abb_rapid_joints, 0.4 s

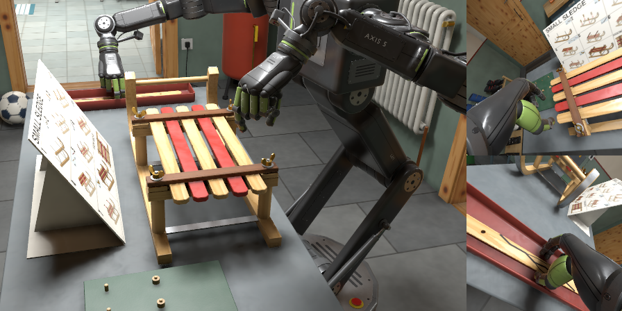R joints 62 64 -73 51 123 -80 -99, 463 -478 23, -1 0 -100, 22 98 0, 36, tips 15 20 124, 24 73 125, 6 70 125, -10 40 63, -21 40 56. L joints 94 75 -71 121 76 -82 45, 445 312 273, 0 0 -100, -100 0 0, 27, tips 15 -18 124, 15 -76 125, 6 -43 75, -10 -40 66, -21 -39 60. Torso joints 401. Base. Camera 937 1055 703, -45 -75 -49, -87 49 4
T_ROB_R: MoveAbsJ [62.4,63.6,-73.1,51.2,123.1,-79.9,-99.2], vmax, fine, tool0;
T_ROB_R: g_MoveTo 36.1;
T_ROB_R: Set_thumb [15.0,20.4,124.1];
T_ROB_R: Set_index [24.0,72.7,124.9];
T_ROB_R: Set_middle [6.3,70.5,124.8];
T_ROB_R: Set_ring [-9.7,40.5,62.8];
T_ROB_R: Set_little [-21.5,40.1,55.5];
T_ROB_L: MoveAbsJ [93.5,75.2,-71.2,121.1,75.7,-82.3,45.3], vmax, fine, tool0;
T_ROB_L: g_MoveTo 26.9;
T_ROB_L: Set_thumb [14.9,-18.0,124.2];
T_ROB_L: Set_index [14.6,-76.5,125.1];
T_ROB_L: Set_middle [6.3,-43.3,74.6];
T_ROB_L: Set_ring [-9.8,-40.2,66.3];
T_ROB_L: Set_little [-21.4,-39.1,59.9];
Set_torso [401.2];
Set_base [0.0,0.0,0.0];

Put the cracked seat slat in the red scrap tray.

T_ROB_R: MoveAbsJ [68.3,68.0,-70.5,58.4,120.4,-85.1,-91.4], vmax, fine, tool0;
T_ROB_R: g_MoveTo 35.6;
T_ROB_R: Set_thumb [15.2,21.7,124.2];
T_ROB_R: Set_index [24.0,71.9,125.1];
T_ROB_R: Set_middle [6.3,73.1,126.2];
T_ROB_R: Set_ring [-9.7,40.1,65.0];
T_ROB_R: Set_little [-20.5,38.0,58.3];
T_ROB_L: g_MoveTo 26.8;
T_ROB_L: Set_thumb [14.8,-17.7,124.3];
T_ROB_L: Set_index [14.6,-76.3,125.1];
T_ROB_L: Set_middle [6.3,-43.3,74.7];
T_ROB_L: Set_ring [-10.1,-40.3,66.7];
T_ROB_L: Set_little [-21.0,-39.1,60.1];
Set_base [0.0,0.2,0.0];
